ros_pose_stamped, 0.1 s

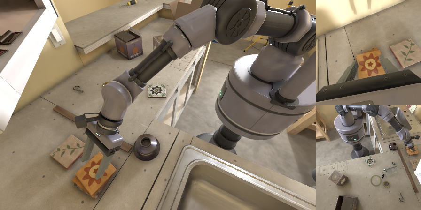R 472 623 1003, 14 63 -77, 98 -21 0, 69. Camera 218 650 1472, 30 -58 -76, -88 -47 0
pose: {position: {x: 0.4716, y: 0.6229, z: 1.0030}, orientation: {x: -0.731, y: -0.590, z: -0.267, w: 0.213}}
gripper: {position: 0.0692}

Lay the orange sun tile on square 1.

pose: {position: {x: 0.4715, y: 0.6230, z: 1.0029}, orientation: {x: -0.731, y: -0.590, z: -0.267, w: 0.213}}
gripper: {position: 0.1092}
